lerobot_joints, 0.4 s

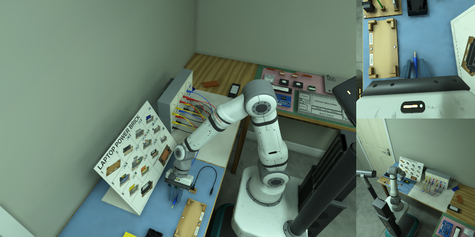R joints -16 15 132 54 36 -118, 424 212 21, 1 50 -87, 100 -3 0, 23. Torso joints 411. Base. Camera 225 673 965, 27 -68 -68, -94 -35 -1
{"j1.pos": -15.6, "j2.pos": 15.2, "j3.pos": 131.8, "j4.pos": 53.7, "j5.pos": 36.2, "j6.pos": -118.0, "grip.pos": 21, "t1.pos": 410.6, "forward.pos": 0.0, "left.pos": 0.0, "turn_left.pos": 0.0}

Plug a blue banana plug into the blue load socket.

{"j1.pos": -15.5, "j2.pos": 16.1, "j3.pos": 132.0, "j4.pos": 55.3, "j5.pos": 35.7, "j6.pos": -120.0, "grip.pos": 21, "t1.pos": 410.6, "forward.pos": -0.1, "left.pos": 0.0, "turn_left.pos": 0.0}
